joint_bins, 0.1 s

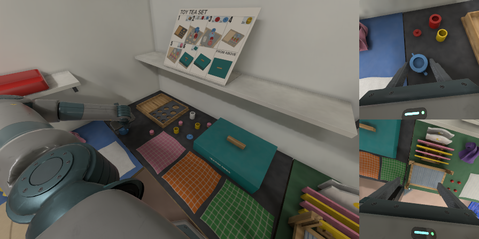R joints 140 62 -110 125 -57 97 -118, 410 -322 1147, 0 0 -100, 0 -100 0, 128. L joints 96 101 -124 122 -138 81 119, 326 705 796, 5 54 -84, 100 -9 0, 72. Torso joints 663. Base. Head 38 42. Camera 119 53 1395, 58 46 -67, 62 -79 0

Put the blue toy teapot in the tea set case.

128 128 128 128 128 128 128 255 128 127 128 128 128 128 128 143 128 128 128 128 128 128
